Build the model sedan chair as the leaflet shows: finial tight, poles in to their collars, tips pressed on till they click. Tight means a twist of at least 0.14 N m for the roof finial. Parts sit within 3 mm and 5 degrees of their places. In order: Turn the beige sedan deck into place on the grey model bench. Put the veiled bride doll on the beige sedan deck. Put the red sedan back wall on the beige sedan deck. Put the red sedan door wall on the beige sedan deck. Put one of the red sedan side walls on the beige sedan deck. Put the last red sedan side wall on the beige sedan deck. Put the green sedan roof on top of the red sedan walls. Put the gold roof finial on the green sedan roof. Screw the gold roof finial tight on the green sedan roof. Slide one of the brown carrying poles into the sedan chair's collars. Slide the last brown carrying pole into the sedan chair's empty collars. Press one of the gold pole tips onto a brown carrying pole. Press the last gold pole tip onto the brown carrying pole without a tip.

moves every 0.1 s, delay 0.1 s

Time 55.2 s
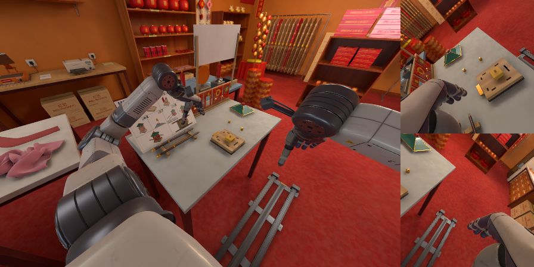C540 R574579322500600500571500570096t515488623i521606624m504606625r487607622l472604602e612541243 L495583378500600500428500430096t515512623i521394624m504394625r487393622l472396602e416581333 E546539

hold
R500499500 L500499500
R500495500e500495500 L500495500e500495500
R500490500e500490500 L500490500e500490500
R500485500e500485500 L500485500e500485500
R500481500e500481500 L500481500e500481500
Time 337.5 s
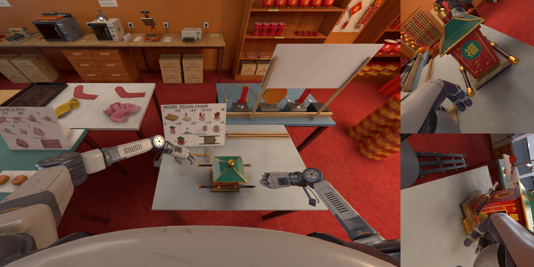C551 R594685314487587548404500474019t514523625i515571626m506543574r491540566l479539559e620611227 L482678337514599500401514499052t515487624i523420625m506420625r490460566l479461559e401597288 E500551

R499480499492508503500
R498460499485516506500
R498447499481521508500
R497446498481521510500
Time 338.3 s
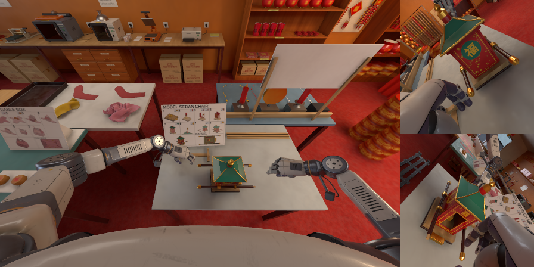C551 R593655312482596519404478520019t515523625i515571626m506543574r491540566l479539559e630600223 L482678337514599500401514499052t515487624i523420625m506420625r490460566l479461559e401597288 E500551

R500447497486522518500
R499449496488521518500
R500454497490519517500
R500463497493516515500e498496483
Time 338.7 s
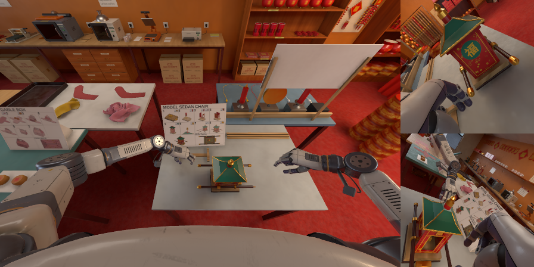C551 R592634311464593510421464550019t515523625i515571626m506543574r491540566l479539559e632594217 L482678337515599500401515499052t515487624i523420625m506420625r490460566l479461559e401597288 E500551

R500473498495511511500e498498487
R500483498497507507500e498499491
R500491499
R500497500499502502500
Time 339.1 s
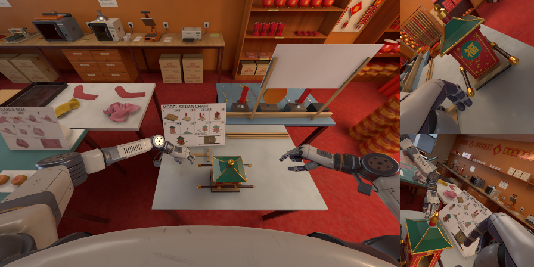C551 R591624310453588510434458563019t515523625i515571626m506543574r491540566l479539559e631593212 L482677337514599500401514499052t515487624i523420625m506420625r490460566l479461559e401597288 E500551

hold
R500501500500500500500
hold
R505505494499505495500
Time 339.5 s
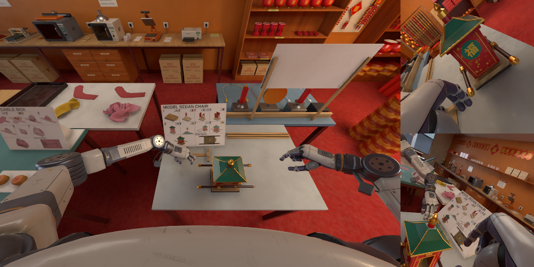C551 R591624310453587510435458563019t515523625i515571626m506543574r491540566l479539559e631593211 L482678337514599500401514499052t515487624i523420625m506420625r490460566l479461559e401597288 E500551

R513514482497513487500
R519522472494520480500
R521524467493523478500e477496452
R522523468491524478500e466512458
